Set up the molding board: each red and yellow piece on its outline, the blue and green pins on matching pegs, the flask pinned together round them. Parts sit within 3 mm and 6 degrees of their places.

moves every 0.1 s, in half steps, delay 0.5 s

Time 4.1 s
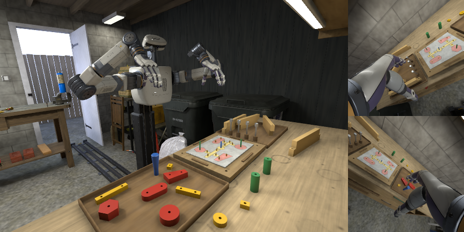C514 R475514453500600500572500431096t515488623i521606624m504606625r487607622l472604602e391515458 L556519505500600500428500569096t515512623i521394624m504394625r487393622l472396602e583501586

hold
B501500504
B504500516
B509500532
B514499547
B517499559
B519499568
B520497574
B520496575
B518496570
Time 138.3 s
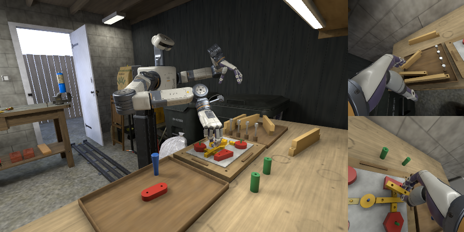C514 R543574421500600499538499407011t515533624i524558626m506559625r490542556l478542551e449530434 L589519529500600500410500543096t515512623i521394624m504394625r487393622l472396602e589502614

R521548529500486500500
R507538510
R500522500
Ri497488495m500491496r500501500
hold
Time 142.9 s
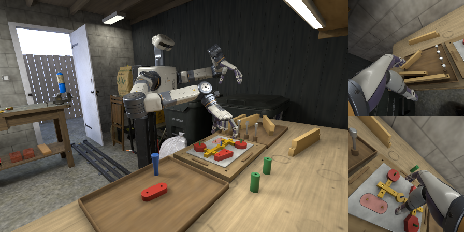C514 R556572440500600499575499434095t515491624i524601626m506602625r490540566l479539560e456533434 L589519529500600500410500543096t515512623i521394624m504394625r487393622l472396602e589502614

R419510422494458500500
R419510422494458500500
R419510422494458500500
R419510424496458499500
R419510424496456499500
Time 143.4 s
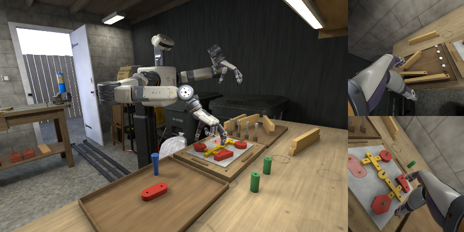C514 R535573420498600495594500466096t515490624i524603625m506603625r490540566l479539560e431519436 L589519529500600500410500543096t515512623i521394624m504394625r487393622l472396602e589502614

R419512424494456500500
R419512424494456500500
R419512422494456500500
R421512423496456499500
R424516426496458499500
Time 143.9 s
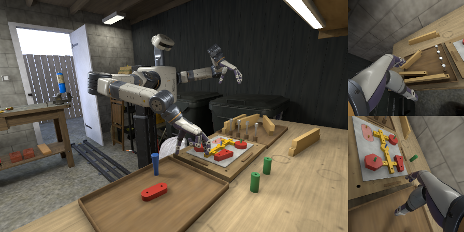C514 R512576398501599490600499506096t515490624i524603625m506603625r490540566l479539560e420510440 L589519529500600500410500543096t515512623i521394624m504394625r487393622l472396602e589502614

R430524433496462499500
R448530451496472499500
R474534476
R492526494499496502500
R498514501
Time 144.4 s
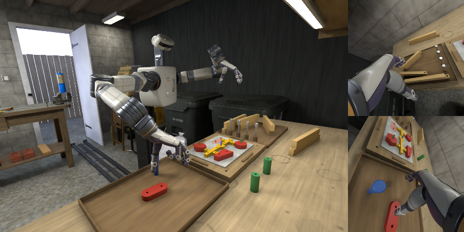C514 R494578380506599487592499539096t515490624i524603625m506603625r490540566l479539560e425515438 L589519529500600500410500543096t515512623i521394624m504394625r487393622l472396602e589502614

hold
hold
hold
R500506500
R501512502500498500500
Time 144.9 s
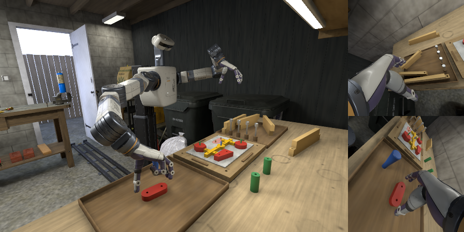C514 R483585370511598486582499557096t515490624i524603625m506603625r490540566l479539560e437525435 L589519529500600500410500543096t515512623i521394624m504394625r487393622l472396602e589502614

R501522502e508502500
R502528501
R502526499
R500522500
hold
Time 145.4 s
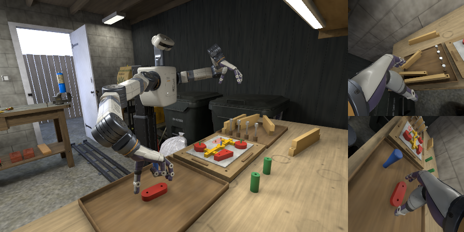C514 R483586370510599486582500557096t515490624i524603625m506603625r490540566l479539560e437525435 L589519529500600500410500543096t515512623i521394624m504394625r487393622l472396602e589502614

hold
hold
R500500500t500508501i500493501m500495500
hold
Rt500506500i500495500m500495500
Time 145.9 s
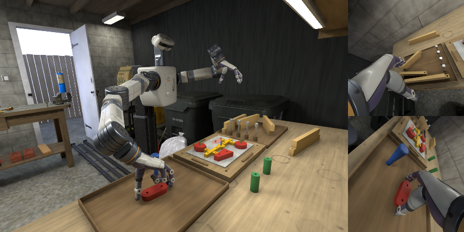C514 R483592370510599486582500557096t515490624i524603625m506603625r490540566l479539560e440527435 L589519529500600500410500543096t515512623i521394624m504394625r487393622l472396602e589502614

Rt500499500i500501500m500495500
Rt500499500m500495500
Rt500508501i500497500m500498500r500501499
Rt500519502i499492501m500496501r500500498l500500498
Rt501526501i499489501m500491500r500500497l501500497
Ri499489501m500488500r500500497
Ri499488501r500500497l501501497
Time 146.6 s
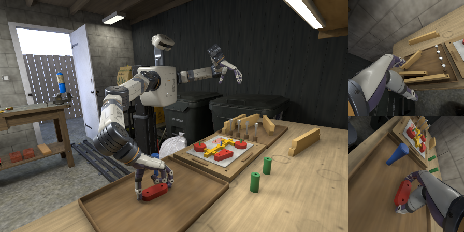C514 R483592370510599486582500557088t515495624i524598626m506597625r490540566l479539560e440527435 L589519529500600500410500543096t515512623i521394624m504394625r487393622l472396602e589502614

Rr500500497
Rt500522500r500500497l500500498
Rr500500497l500500498
R500492500
R500478500r500501498l500501498
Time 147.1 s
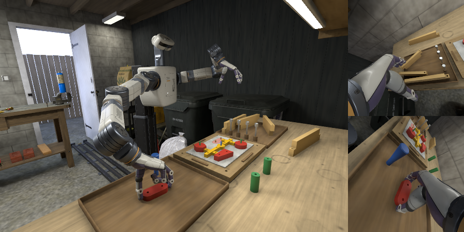C514 R483592370510599486582500557083t515500625i524597626m506597625r490540563l479539557e440527435 L589519529500600500410500543096t515512623i521394624m504394625r487393622l472396602e589502614

R507458510
R520438525498498501500
R537438548r499501499l500501499
R556452569500496500500
R568472584502496499500
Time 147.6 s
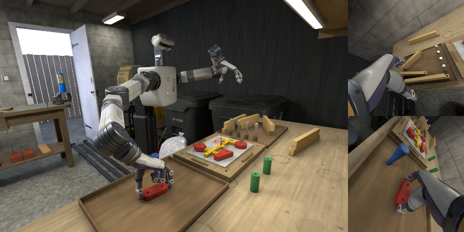C514 R483592370510599486582500557083t515499625i524597625m506597625r491540559l479540554e440527435 L589519529500600500410500543096t515512623i521394624m504394625r487393622l472396602e589502614

R574482591502494499500r500501499l500500499
R572486591502494499500
R572486591
R574486591501496498500
R574486591501494498500
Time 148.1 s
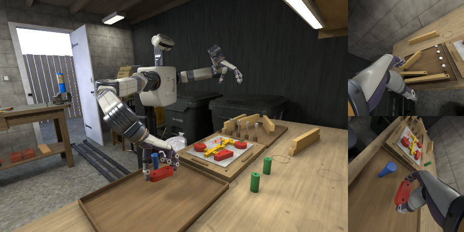C514 R490579378510598485581501559083t515499625i524597625m506597625r490541557l478541552e429518437 L589519529500600500410500543096t515512623i521394624m504394625r487393622l472396602e589502614

R574486591500494500500
R572486589500494500500
R572486589502494499500
R572486589
R574486591502496499500
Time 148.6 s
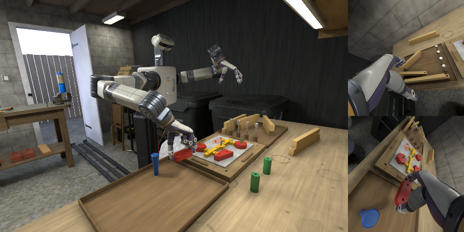C514 R511575404510599486578500562083t515499625i524597625m506597625r490542556l478541551e424514438 L589519529500600500410500543096t515512623i521394624m504394625r487393622l472396602e589502614

R574486589500494500500e548522486
R574486591499494498500e559526487
R574484591499494498500e561526488
R571492592502494499500
R572498589
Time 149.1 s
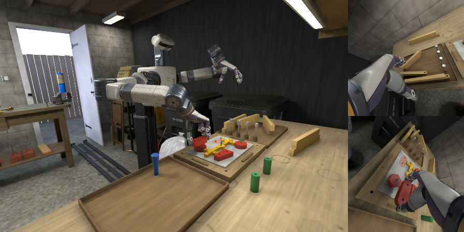C514 R528571425511599487576500566083t515499625i524597625m506597625r490542556l478541551e429518437 L589519529500600500410500543096t515512623i521394624m504394625r487393622l472396602e589502614

R562522578500496500500
R545554554
R524568531
R507556510
R501534502
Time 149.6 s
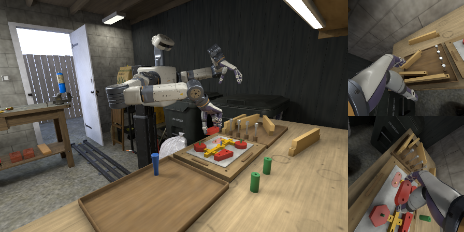C514 R546568448512599488572500569083t515499625i524597625m506597625r490542556l478541551e444525434 L589519529500600500410500543096t515512623i521394624m504394625r487393622l472396602e589502614

hold
hold
Rt502522501i498488502r500501499
hold
R499500498
